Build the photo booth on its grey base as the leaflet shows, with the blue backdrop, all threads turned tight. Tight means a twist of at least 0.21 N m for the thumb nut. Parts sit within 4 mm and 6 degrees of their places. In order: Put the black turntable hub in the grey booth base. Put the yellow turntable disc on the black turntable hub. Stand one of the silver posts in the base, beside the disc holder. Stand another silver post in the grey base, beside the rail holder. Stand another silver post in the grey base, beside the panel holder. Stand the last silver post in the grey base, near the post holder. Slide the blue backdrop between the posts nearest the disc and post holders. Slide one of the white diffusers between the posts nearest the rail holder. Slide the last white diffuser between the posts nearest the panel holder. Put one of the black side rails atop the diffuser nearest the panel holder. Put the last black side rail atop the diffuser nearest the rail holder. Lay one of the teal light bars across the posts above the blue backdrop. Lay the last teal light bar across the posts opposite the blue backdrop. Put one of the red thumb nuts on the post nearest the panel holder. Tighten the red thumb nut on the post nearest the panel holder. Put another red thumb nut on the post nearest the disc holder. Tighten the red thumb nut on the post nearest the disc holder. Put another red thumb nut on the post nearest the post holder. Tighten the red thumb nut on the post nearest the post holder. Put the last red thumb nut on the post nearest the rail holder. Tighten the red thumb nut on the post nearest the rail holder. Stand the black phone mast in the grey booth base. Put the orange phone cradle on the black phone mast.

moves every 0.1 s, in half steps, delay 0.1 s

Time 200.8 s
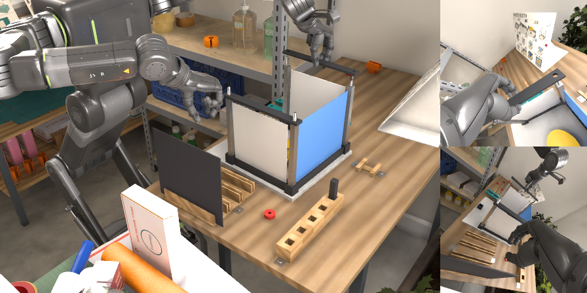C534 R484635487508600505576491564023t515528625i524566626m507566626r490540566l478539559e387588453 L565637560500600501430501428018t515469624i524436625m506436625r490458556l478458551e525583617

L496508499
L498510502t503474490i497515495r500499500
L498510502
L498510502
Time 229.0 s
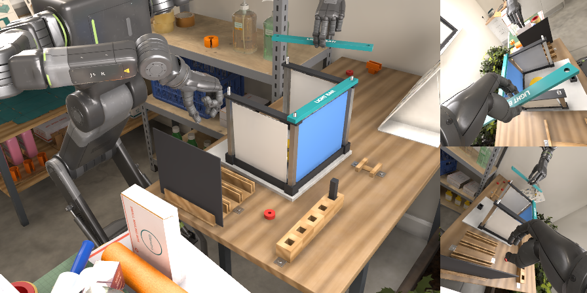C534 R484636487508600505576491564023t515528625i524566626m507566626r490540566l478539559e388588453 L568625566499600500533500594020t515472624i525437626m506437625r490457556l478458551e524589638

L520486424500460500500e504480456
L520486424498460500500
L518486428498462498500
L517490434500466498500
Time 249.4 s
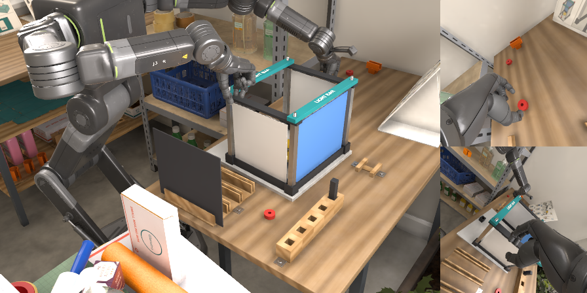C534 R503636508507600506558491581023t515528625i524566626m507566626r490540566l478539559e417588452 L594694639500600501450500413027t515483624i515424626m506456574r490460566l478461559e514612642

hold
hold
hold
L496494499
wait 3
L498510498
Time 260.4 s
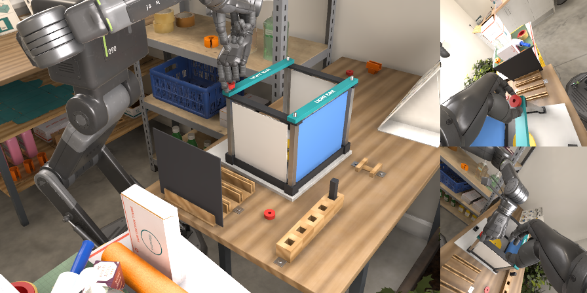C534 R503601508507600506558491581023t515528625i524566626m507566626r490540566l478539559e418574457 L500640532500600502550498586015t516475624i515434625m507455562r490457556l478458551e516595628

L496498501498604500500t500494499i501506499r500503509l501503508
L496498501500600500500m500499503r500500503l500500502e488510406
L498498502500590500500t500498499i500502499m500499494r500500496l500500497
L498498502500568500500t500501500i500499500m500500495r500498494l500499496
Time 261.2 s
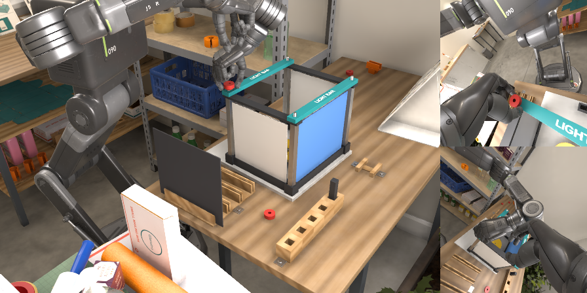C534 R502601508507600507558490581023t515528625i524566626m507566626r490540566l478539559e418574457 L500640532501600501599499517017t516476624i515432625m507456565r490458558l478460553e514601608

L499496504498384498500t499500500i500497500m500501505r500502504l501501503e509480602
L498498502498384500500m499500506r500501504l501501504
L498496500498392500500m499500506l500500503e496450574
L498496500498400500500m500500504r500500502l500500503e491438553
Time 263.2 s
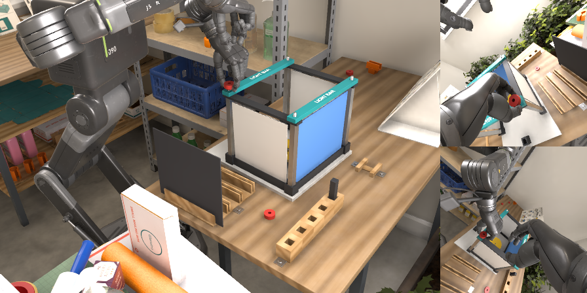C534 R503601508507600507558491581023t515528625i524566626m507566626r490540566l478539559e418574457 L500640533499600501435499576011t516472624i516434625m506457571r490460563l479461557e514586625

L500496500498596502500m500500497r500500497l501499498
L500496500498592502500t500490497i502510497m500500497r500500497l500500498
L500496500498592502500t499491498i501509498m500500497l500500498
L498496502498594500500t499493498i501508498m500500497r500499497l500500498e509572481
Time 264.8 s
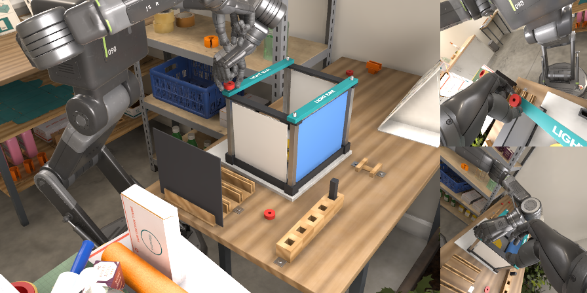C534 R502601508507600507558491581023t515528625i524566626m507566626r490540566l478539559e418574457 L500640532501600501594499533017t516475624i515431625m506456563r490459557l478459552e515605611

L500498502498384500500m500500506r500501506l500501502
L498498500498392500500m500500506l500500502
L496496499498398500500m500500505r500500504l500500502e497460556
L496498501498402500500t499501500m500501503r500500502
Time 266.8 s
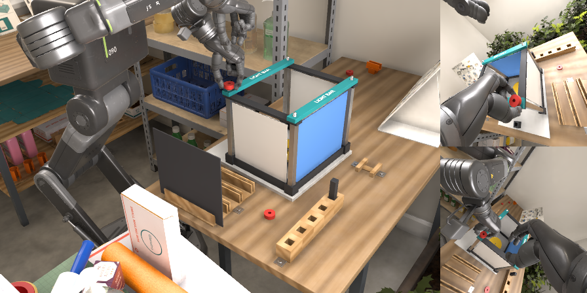C534 R503601508507600507558491581023t515528625i524566626m507566626r490540566l478539559e418574457 L500640532499600500404499527012t515473624i516435625m507457569r490460561l479460555e514592609

L499500504500578500500
L499498504500598500500t501488497m500500497r500499497l500499498
L499498504500604500500e507522588
L499498504498606502500
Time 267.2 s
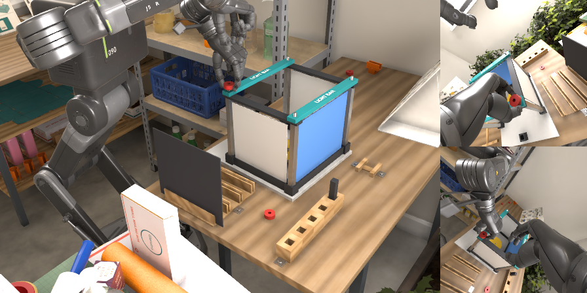C534 R502601508507600507558491581023t515528625i524566626m507566626r490540566l478539559e418574457 L500640532499600501426499567012t516473624i515435625m507457566r490460558l479460553e515594621

L500498502498604502500t499488497m500499498r499499499l500499499
L498500502498600502500
L498498500498598500500
L498498502498598500500t499489497m500499500r500498499
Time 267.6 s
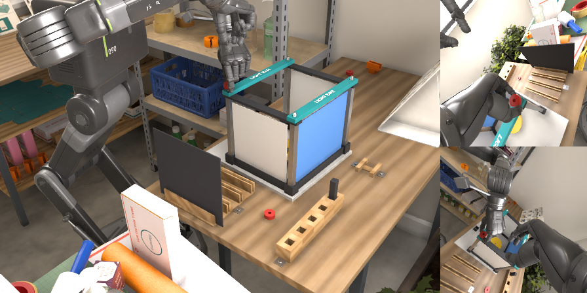C534 R503601508507600507558491581023t515528625i524566626m507566626r490540566l478539559e418574457 L500640533500600502487498599012t517473624i515435625m507456563r490459557l478458551e515598632

L500498500500602502500
L500498502500606502500
L498498500500608500500
L498498502498606500500e497512419
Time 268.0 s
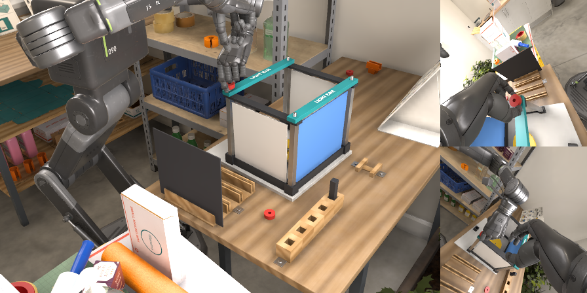C534 R503601508507600507558491581023t515528625i524566626m507566626r490540566l478539559e418574457 L500640533500600502553498585013t516473624i515435625m507455563r490457556l478458551e516605627

L498498502498606500500
L498498502500594500500t499493499i501507499
L496498501500566500500t500499500i500501500
L498498502500538498500t500501500i500499500
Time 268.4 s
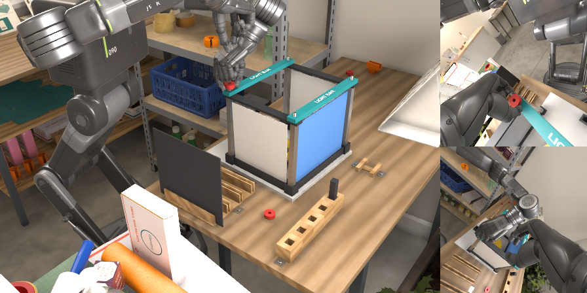C534 R503601508507600507558491581023t515528625i524566626m507566626r490540566l478539559e418574457 L500640533500600500595500531013t516473624i515434625m507455563r490457556l478458551e514607611

L499498504500526498500t500502500
L500498502500524498500t499502500i500499500
L500498502500522500500t500503500i500498500
L500498502500508500500t500502500e497494490
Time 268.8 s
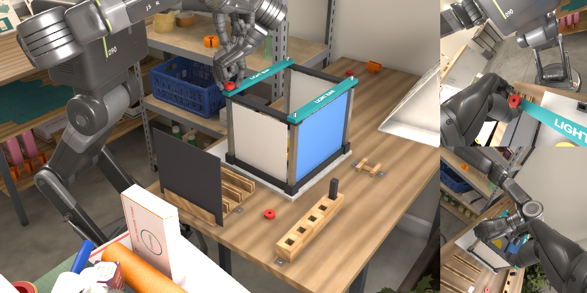C534 R502601508507600507558491581023t515528625i524566626m507566626r490540566l478539559e418574457 L500640533501600500600499508016t517475624i515432625m507455563r490457556l478458551e513606604

L500498502500476500500i500498500m500500501r500501501l500500501e506498519
L499498504500440498500t499501500m500501505r500502504l501502503
L499500506500410500500i500499500m500500506r500501503l501503504e517504583
L499498506500392500500i500499500m500500506r500501506l500501504
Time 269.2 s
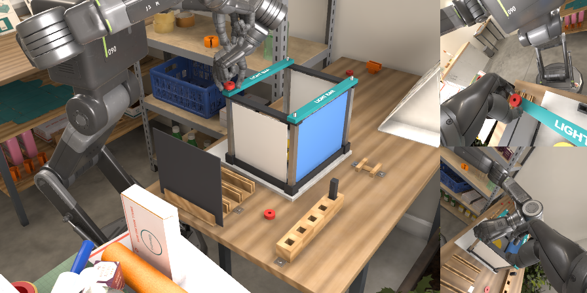C534 R502601508507600507558491581023t515528625i524566626m507566626r490540566l478539559e418574457 L500640532501600501598499521019t516477624i515430625m507455565r490458557l478459552e514606608

L499498504500384500500m500500503r500501505l500500503
L498496502498386500500m499500502r500500504l500500503
L496496499498392500500m499500502r500500502e500470575
L496496499498396500500r500500502l500500502
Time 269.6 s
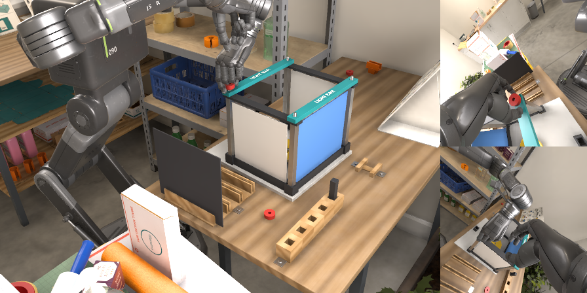C534 R503600508507600507558491581023t515528625i524566626m507566626r490540566l478539559e418574457 L500640533501600502557498582020t516477624i515429625m507456570r490459564l478460557e516605626

L498496500498398500500m500500502
L498496502498402500500m500500502l501500501
L496498501498402500500e500482488
L498498500500396500500
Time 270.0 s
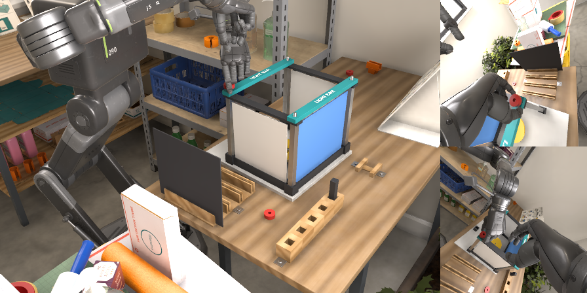C534 R503600508507600507558491581023t515528625i524566626m507566626r490540566l478539559e418574457 L500640533500600502492498600020t516477624i515429625m506456572r490459565l478460559e515597633

L498498498500392500500m500501501
L498500500500388500500e497476417
L498498500500390498500t499495500i500505500
L498496502500404498500
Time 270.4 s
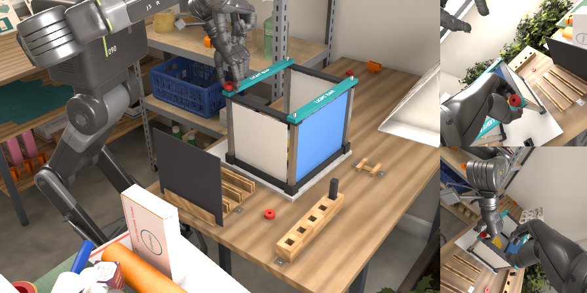C534 R503601508507600507558491581023t515528625i524566626m507566626r490540566l478539559e418574457 L500640533499600501428499570019t516477624i515429625m506457574r490459566l479460559e515594622

L498498502502442498500t500499500i500502500
L497500504502500500500t501495499i501506499m500500499e498492498
L499500504502554500500t501490497i501511497m500500497r500500497l500500497
L501500506500590500500t501487497i501513497m500500497
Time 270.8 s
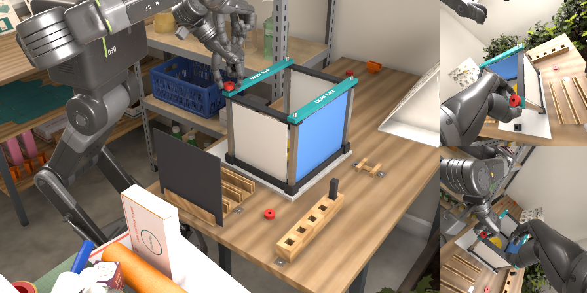C534 R502601508507600507558491581023t515528625i524566626m507566626r490540566l478539559e418574457 L500640532500600500407500536014t515474624i515432626m506457574r490459566l479460559e514592612

L499498504500608500500m500500497r500500497
L499498504500614500500i502512497m500500497r500500497l501499498e503524583
L498498502500610502500m500500497l501499498e499508566
L500496500498604502500t499491498i502510497m500500497r500500497l500499498
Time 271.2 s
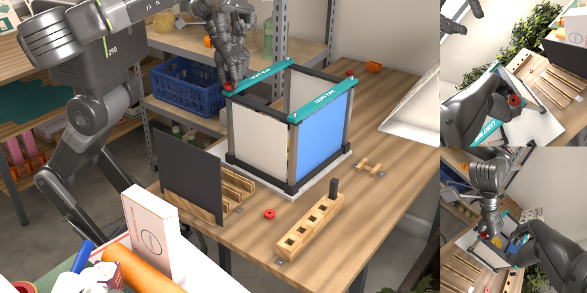C534 R503600509507600507558491581023t515528625i524566626m507566626r490540566l478539559e418574457 L500640533500600502450498587011t516472624i515434625m506457569r490459562l479460556e516595628

L500496500498600502500t498492498i501509498m500500497r500500497l500500498
L500498500498598502500t498492498i501508498m500500497l500500498
L498498500498598502500t498493498m500500497r500499498l500499498e504546472
L498498500500602502500i501507498m500499498l500499498
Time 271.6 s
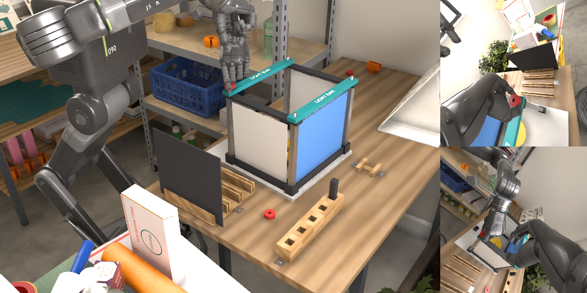C534 R503601508507600507558491581023t515528625i524566626m507566626r490540566l478539559e418574457 L500640533500600502516498599012t516472624i515434625m506457566r490460559l479459553e515598632

L498498502500610500500t498494498
L498496502500614500500m500499500r499499499
L498498502498618500500t499490498i502510498m500499500
L498498500500610500500t500495499i501505499
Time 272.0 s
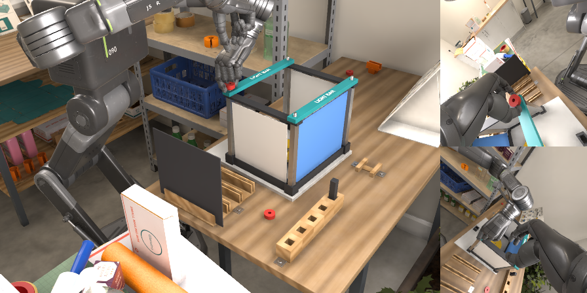C534 R503601508507600507558491581023t515528625i524566626m507566626r490540566l478539559e418574457 L500640533501600501577499564013t515473624i515434625m506456564r490458557l478458551e516606620

L496498501500596500500t501500500i499500500m500501500r501501501e482492407
Lt500501500i500499500m500501500
L500498502500494498500t499502500i500498500
L501498504502440498500t499502500i500498500e511504552
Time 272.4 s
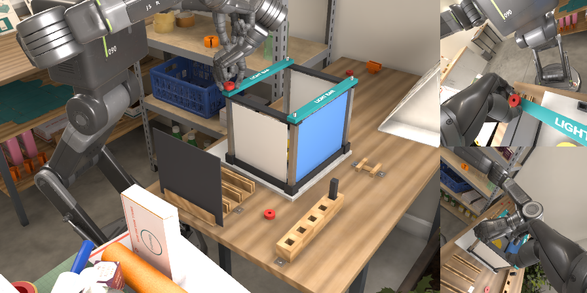C534 R503600508507600507558491581023t515528625i524566626m507566626r490540566l478539559e418573457 L500640532500600500600500507014t516474624i515433625m506456564r491459557l478458551e513606604

L501498506502406500500t500503500i500498500
L499498506500390500500t500502500i500498500m500500501l500500501e513496597
L499498504498382500500
L498496502498384498500m500500502r500500501l500501501
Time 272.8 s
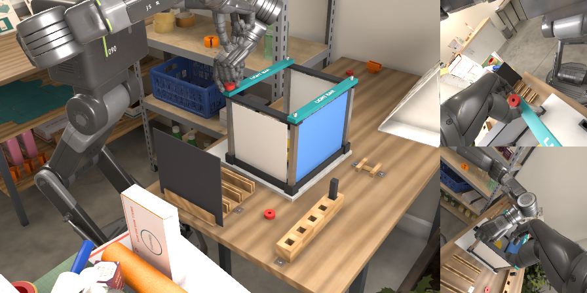C534 R503601508507600507558491581023t515528625i524566626m507566626r490540566l478539559e418574457 L500640533501600502583499556018t515476624i515430625m506456564r491459558l478458551e515606618

L496498499498392500500t500501500m500500505r500501503l501502503e499464566
L496496499498398500500m500500506r500502503l500501502
L498498500498400500500m500500506r499500505
L498498502498402500500m500500505l501502503e499480506
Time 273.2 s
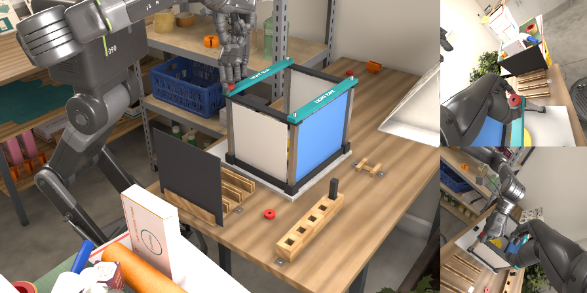C534 R503600508507600507558491581023t515528625i524566626m507566626r490540566l478539559e418573457 L500640533500600502521498598019t515477624i515429625m506456569r491460560l479460554e516600632

L498498502498400500500m500500502r499499503
L498498502500396500500m500500502r500500502l501501503
L498496500500392500500r500500502
L498498500500388500500i500501500l500499502
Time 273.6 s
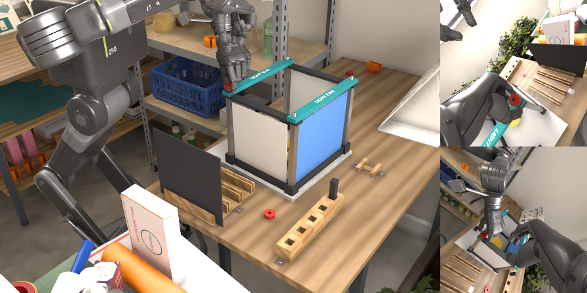C534 R503601508507600507558491581023t515528625i524566626m507566626r490540566l478539559e418574457 L500640533499600501455499589019t515477624i515429625m506457573r490460565l479462557e515595629

L498498500500394498500t500496500i500505500e491476404
L498498500502406498500
L498498502502436498500l500500501
L498498502502468500500i500503499
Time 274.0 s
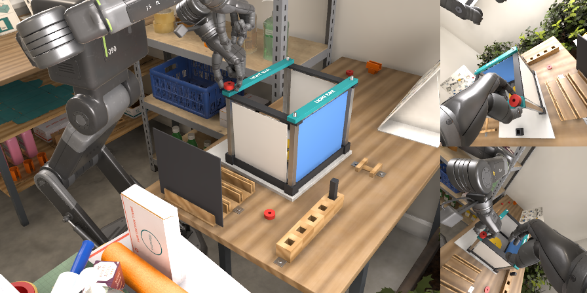C534 R503600508507600507558491581023t515528625i524566626m507566626r490540566l478539559e418574457 L500640532499600500408500539015t515475624i515432626m506457574r490460566l479461559e514591613

L499498504t501494499i501508498m500500498r500500498l500500499
Lt502489497i502512496m500500497r500500497l501500497
Lt502488497i502512497m500500497
Lt502487497m500500497r500500497l501499497
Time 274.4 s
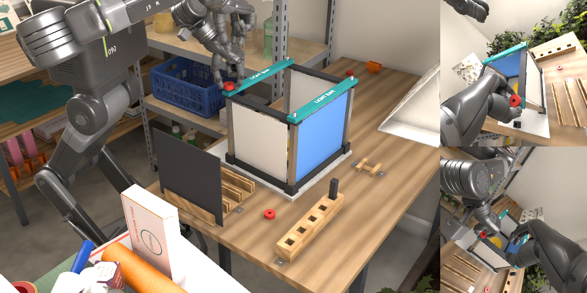C534 R503601508507600507558491581023t515528625i524566626m507566626r490540566l478539559e418574457 L500640533499600500403499526014t515474624i515434625m507457572r490460564l479461558e513591609

L498498502500504500500m500500497r500500497
L498498502500514500500i501512497m500500497l500500498
L500498502500532500500m500500497r500500497l500500498
L500498502500562500500e508502558
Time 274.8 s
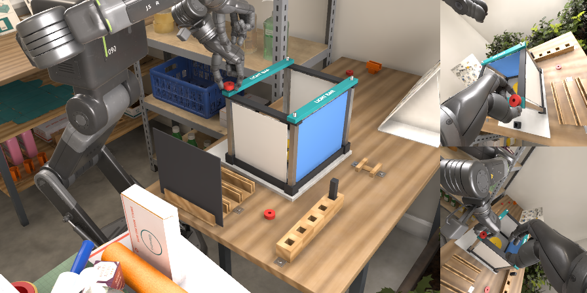C534 R502601508507600507558491581023t515528625i524566626m507566626r490540566l478539559e418574457 L500640532499600500404499530013t515473624i516434625m507457568r490460561l479460555e514591610

L499498504500588500500m500500497r500499497l500499498
L499498506500604500500
L497498504498608502500
L498498502498606502500t499489497m500499498r500499498l500499499
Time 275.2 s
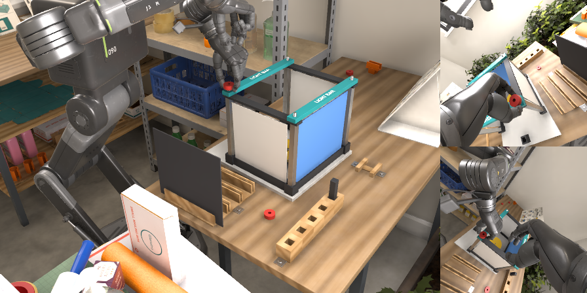C534 R502601508507600507558491581023t515528625i524566626m507566626r490540566l478539559e418574457 L500640533500600502432498573012t517473624i515434625m507457565r490459558l479460553e515593623

L500498502498602502500
L500498502498598500500
L500498502498598502500r499498499l500499499
L498498500500598502500
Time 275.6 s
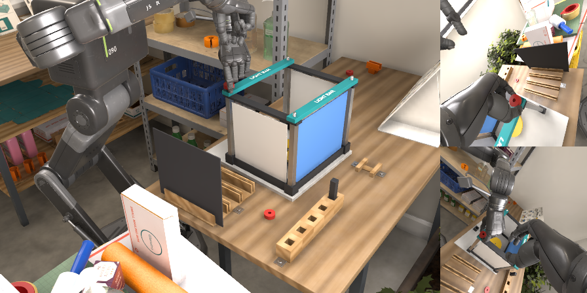C534 R503601508507600507558491581023t515528625i524566626m507566626r490540566l478539559e418574457 L500640533500600502496498600013t517473624i515434625m507456563r490458556l478459551e515599633

L498498500500604502500
L498498502498606500500e501526436
L498498502498606500500
L498498502500606500500
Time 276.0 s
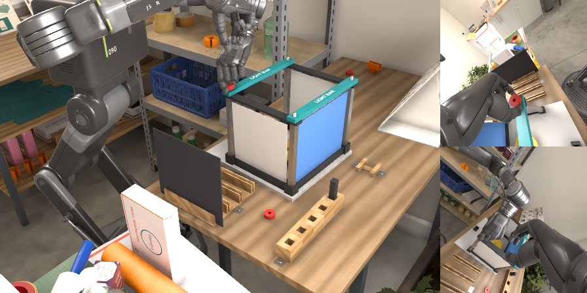C534 R503601508507600507558491581023t515528625i524566626m507566626r490540566l478539559e418574457 L500640533500600501560499580013t517473624i515434625m507456563r490457556l478458551e516605625

L498498502500606500500t498491498i502510498e491496404
L498498502500596500500t499496499i501504499
L498498502500580500500t500501500i500500499
L498498502500530498500i500499500
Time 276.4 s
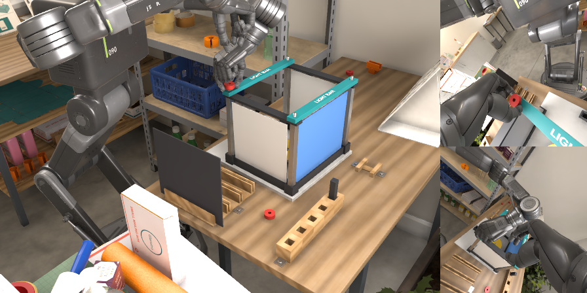C534 R503601508507600507558491581023t515528625i524566626m507566626r490540566l478539559e418574457 L500640533500600501597500522013t517473624i515434625m507456563r490457556l478458551e514606609

L500498502500474498500t500502500i500498500
L501498504500426498500t500502500i500498500e513504566
L501498506500400500500t500502500i500498500
L499498504500386500500e511494598
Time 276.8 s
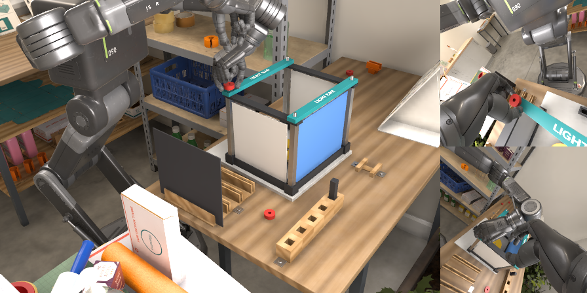C534 R502601508507600507558491581023t515528625i524566626m507566626r490540566l478539559e418574457 L500640532501600501596499528017t517475624i515431625m507456563r490457556l478458551e514606610

L498500502498382500500
L498496502498388500500t499500500i500499500m500501503r500501502l500501501e501470581
L498496502498398500500t499501500m500501506r500500504l501503503
L498498502498402500500i500499500
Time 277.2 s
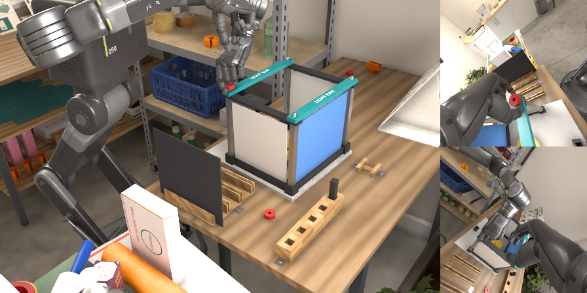C534 R503601508507600507558491581023t515528625i524566626m507566626r490540566l478539559e418574457 L500640533500600502549498587018t517476624i515430625m507456563r490457556l478458551e516603628

L496500499498402500500t499501500m500500505r500500503l501502503
L498498500498402500500m500500504r500503504l500500505
L498496500500400500500m500500504l500500504e501482476
L498498502500396500500r500500502l500500503
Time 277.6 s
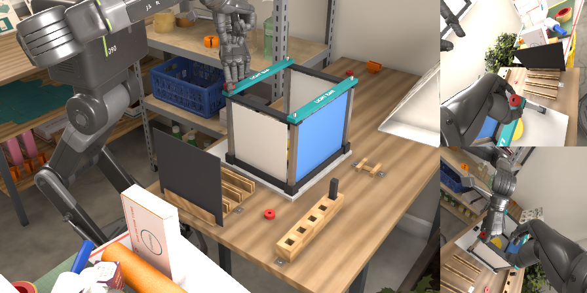C534 R503601508507600507558491581023t515528625i524566626m507566626r490540566l478539559e418574457 L500640533500600501485499599019t516477624i515429625m507457571r490458561l478461555e515596633

L496498499500390500500m499500502r500500502l501500502
L498494500500386498500t499500500i500501500r500500503e494468408
L498498500500396498500t499496500i500504500m500500501
L498498500500414498500
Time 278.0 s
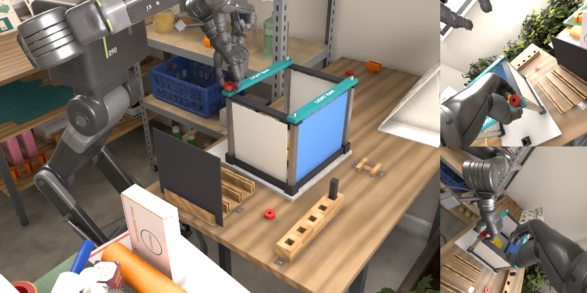C534 R503600508507600507558491581023t515528625i524566626m507566626r490540566l478539559e418574457 L500640533499600500423499564019t515477624i515429625m506457573r490459565l479461559e515593621

L498500502502464500500i500504500
L497500504502522500500
L501500506502572500500t501495499i501506499m500499499r500500499l500500499e509504568
L499498506500600500500t501492498i501509498m500500497r500500497l500500497
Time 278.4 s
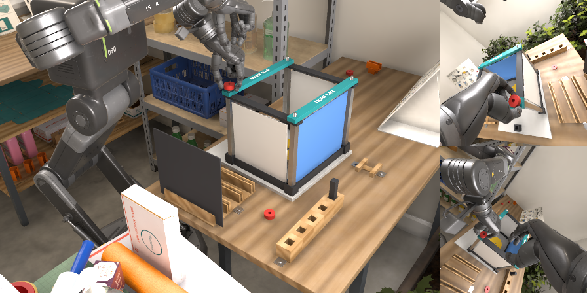C534 R502601508507600507558491581023t515528625i524566626m507566626r490540566l478539559e418574457 L500640532499600500408499540015t515475624i515432626m507457574r490459566l479461559e514591613

L499498506500612500500t501491498i501509498m500500497l501500497
Re500502500 L498498502500614500500t499490498i501510497m500500497r500500497e502522577
L500498502498608502500m500500497r500500497l501499498e498510558
L500496500498600502500t499488498i502512497m500500497l500500498
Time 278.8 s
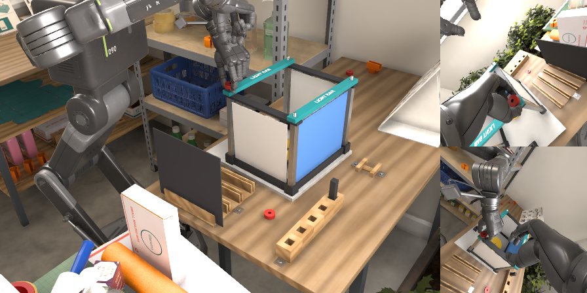C534 R503601509507600507558491581023t515528625i524566626m507566626r490540566l478539559e418574457 L500641533500600502456498590012t516472624i515434625m507457570r490460563l479461556e515594629

L500496500498596502500t499488497m500500497r500500497l500500498
L498496500498596502500m500500497l500500498
L500498500498598502500t498491497i501511497m500500497r500499497l500499498e504550468
L500498500498604502500t497492498i501509498m500500497l500499498
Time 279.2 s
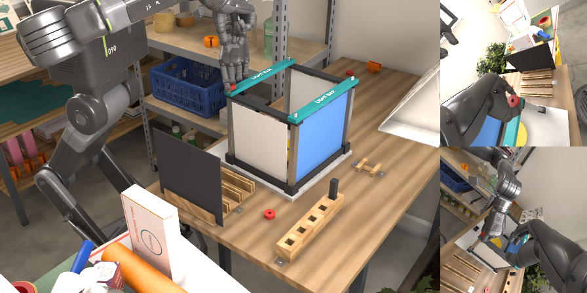C534 R503601508507600507558491581023t515528625i524566626m507566626r490540566l478539559e418574457 L500640533500600502521498598012t517472624i515434625m507456566r490460559l479460554e515598632

L498498500500612502500t497493498i501508498m500499498r500499498
L498498500500618500500i502510497r500499498l500499499
L496498499500616500500t497494499i501508498m500499499r500499499
L496498501500604502500t499497499i501503499e484496405
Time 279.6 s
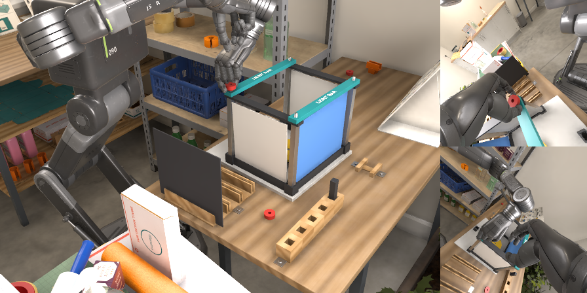C534 R503601508507600507558491581023t515528625i524566626m507566626r490540566l478539559e418574457 L500640533501600501581499558012t517472624i515434625m507456564r490458557l478459552e515606618

L496498501502586502500t501500500i500499500m500501501r500501501l500501501
L497498504502536500500t500501500i500499500m500501501
L497498504500480500500t499502500i500498500
L499498506500452500500t499503500i500498500
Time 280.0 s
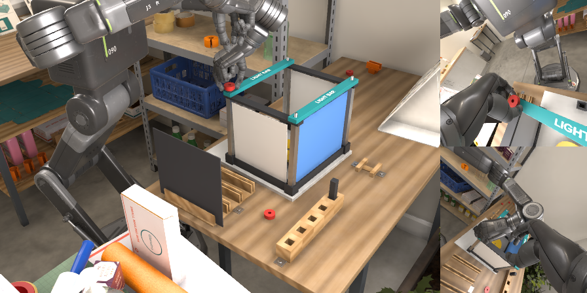C534 R502601508507600507558491581023t515528625i524566626m507566626r490540566l478539559e418574457 L500640532501600501600499507013t518473624i515432625m507456564r490459557l478459552e513605604

L499498506500452500500t499503500i500497500
L500498502500458500500m500500503r500500502l501500502e507496539
L498498500500462500500t499502500m500500506r500502503
L498498500500462500500t499501500m500500506r500501505l501501505
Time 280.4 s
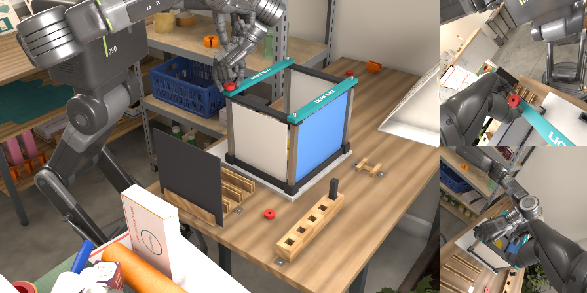C534 R503601508507600507558491581023t515528625i524566626m507566626r490540566l478539559e418574457 L500640533501600501593499537018t517476624i515429625m507456565r490459558l478460553e515606612

L498498502500460500500m499500505
L499498504500436500500r500499503l500501504
L499498504500410500500t499501500m500500502r500499503
L499498504498398500500m500500502r500500502e500472573
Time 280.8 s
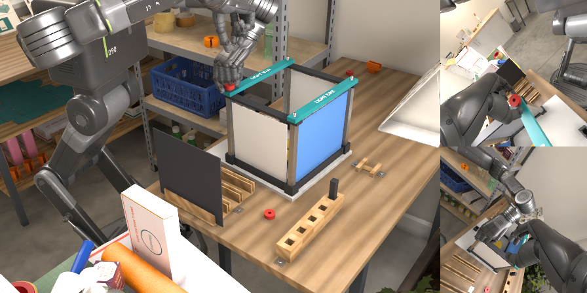C534 R503601508507600507558491581023t515528625i524566626m507566626r490540566l478539559e418574457 L500640532501600502576498565019t516477624i515429625m506457571r490460563l479461558e516605620

L497498504498398500500m500500502r500500502
L496498501498402500500
L496498499500402500500
L496498499500402500500e501492496
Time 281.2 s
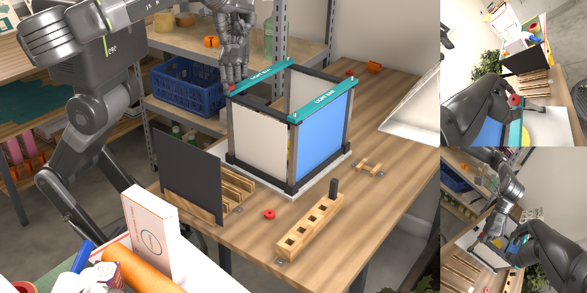C534 R503600509507600507558491581023t515528625i524566626m507566626r490540566l478539559e418574457 L500641533500600502518498598020t515478624i515428625m506457573r490460566l478461559e515599632

L498498500500398500500e502506470
L498498500498392500500
L500496500500386500500
L498498500500386498500t500499500i500502500l500500501
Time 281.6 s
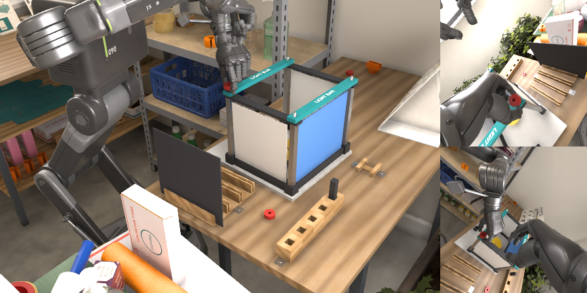C534 R503600508507600507558491581023t515528625i524566626m507566626r490540566l478539559e418574457 L500640533499600501451499587020t515478624i515428625m506457573r490460566l478461559e516598628

L498498500500398498500t500496500i500505500
L498498502502414498500i500505500e489476418
L499498504502444500500t500496500i500504500
Lt500499500
